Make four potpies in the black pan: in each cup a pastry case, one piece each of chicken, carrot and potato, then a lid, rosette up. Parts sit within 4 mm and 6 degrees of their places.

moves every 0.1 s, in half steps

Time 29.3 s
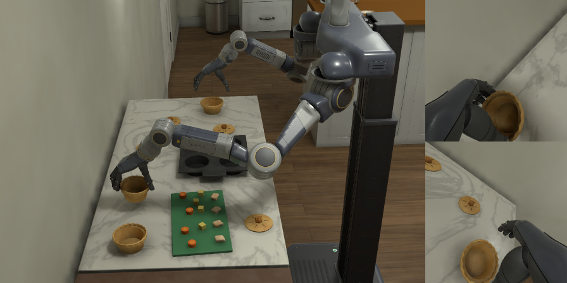C531 R493736763500600500401500514096t515481619i521613620m504614622r487614618l472611597e585723774 L433740598499600500597501477091t515509624i521404625m504403625r487408622l473408608e531708571

L571474575500506500500
L573480577500506498500
L575484577502506498500e514518500
L575488577502506498500e512516502
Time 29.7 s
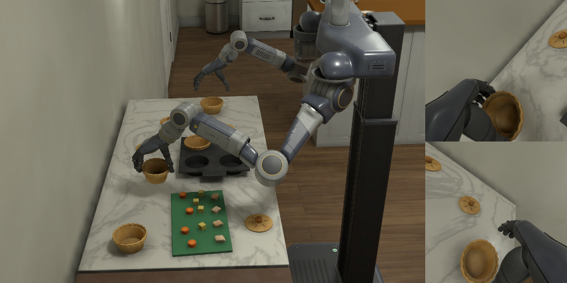C531 R493736763500600500401500514096t515481619i521613620m504614622r487614618l472611597e585723774 L448736615499600500596501473088t515508624i521405625m504405625r487411622l474413610e536714570

L575492577500506498500e508518508
L575496579500506500500e504520514
L573500577500506500500e502518516
L571504575500506498500
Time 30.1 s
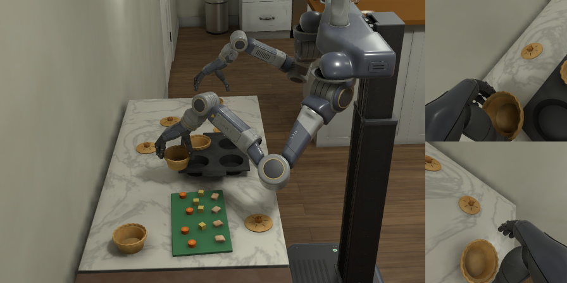C531 R493736763500600500401500514096t515481619i521613620m504614622r487614618l472611597e585723774 L465735633499600500595501469087t515507624i521406625m504405625r487411622l474413610e538718572

L565508565t501492502i500509501m500502500r500502500l499498499
L553512553500504500500
L539518539
L524520524
